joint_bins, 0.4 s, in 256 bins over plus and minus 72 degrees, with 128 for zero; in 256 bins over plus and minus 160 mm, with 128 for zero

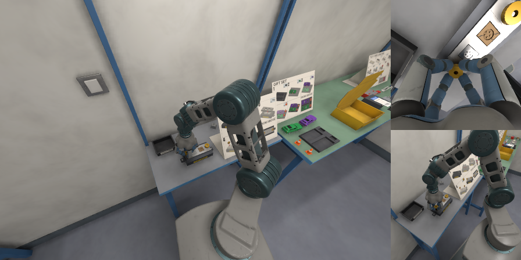R joints 42 -76 24 116 0 40 -154, 476 85 68, 0 0 -100, -99 -13 0, 22, tips 0 -20 157, 21 0 157, 0 20 157, -21 0 157. Torso joints 590. Base. Camera 17 145 761, 66 -15 -74, -23 -97 0

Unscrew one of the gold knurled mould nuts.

130 125 129 126 128 129 138 38 128 118 132 140 129 133 128 144 135 115 129 133 128 128 128 128
